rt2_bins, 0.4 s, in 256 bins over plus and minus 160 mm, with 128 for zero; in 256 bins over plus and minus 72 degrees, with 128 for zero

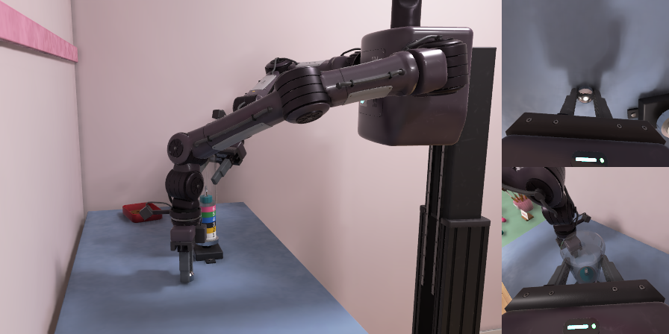R 552 -19 206, 52 63 -58, 77 -64 0, 57. L 600 135 15, 0 0 -100, -17 -99 0, 30. Base. Camera 577 1167 452, -12 -98 -18, -99 12 1

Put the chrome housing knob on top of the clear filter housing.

0 127 128 121 128 128 128 130 128 128 128 128 128 128 255 128 128 128
